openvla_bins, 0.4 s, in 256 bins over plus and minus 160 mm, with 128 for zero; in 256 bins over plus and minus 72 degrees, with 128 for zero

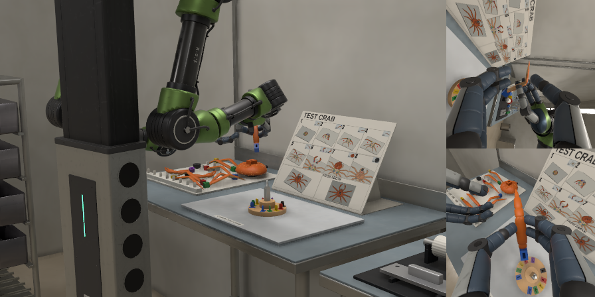R 100 -52 1980, 18 38 91, 98 -10 -15, 9, tips 0 -13 144, 12 13 147, -12 13 147. L 38 -67 2044, 99 11 -3, 10 -97 -24, 32, tips 0 25 146, 12 -24 146, -12 -24 146. Base. Camera 1436, -2 -98 -18

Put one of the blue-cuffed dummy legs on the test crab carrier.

126 131 79 120 126 75 0 128 128 128 128 128 128 128 128 128 127 128 127 128 128 128 65 128 128 128 128 128 128 128 128 128 128 128 128
